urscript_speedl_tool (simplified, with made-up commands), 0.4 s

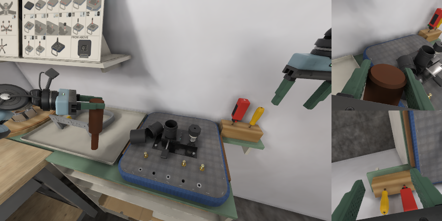R 363 161 272, -1 100 2, -97 -1 24, 70. L -261 226 377, 76 38 52, 56 0 -83, 49. Base. Head 0 35. Camera 486, 0 57 82, 100 0 0

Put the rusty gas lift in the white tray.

right: speedl(in_tool([0.000, 0.000, 0.000, 0.00, 0.00, 0.00]), a=5)
right: rq_move(93)
left: speedl(in_tool([-0.181, -0.092, 0.104, 0.52, -0.54, -0.30]), a=5)
left: rq_move(165)
set_base([0.000, 0.000, -0.003])
set_head([0.00, 0.00])
